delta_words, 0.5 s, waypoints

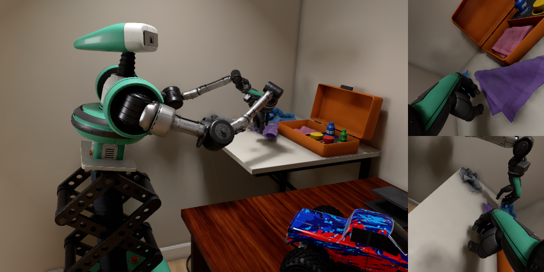R 249 431 1441, 5 100 5, -21 -4 98, 27, tips 15 26 124, 21 68 125, 4 68 125, -13 69 121, -28 71 109. L 278 415 1696, 7 98 16, -97 10 -20, 23, tips 15 -28 124, 21 -66 125, 4 -66 125, -12 -67 122, -28 -69 109. Base. Camera 498, 0 31 95, 100 -1 0

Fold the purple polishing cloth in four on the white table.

R right 7 down 9 away 31 tipnear 2 ccw 3 open 1t500500500i500500500m500500500r500500500l500500500 L left 14 down 8 away 1 tipnear 2 ccw 8 tipleft 5 open 1t500500500i500500500m500500500l500500500 B500500500
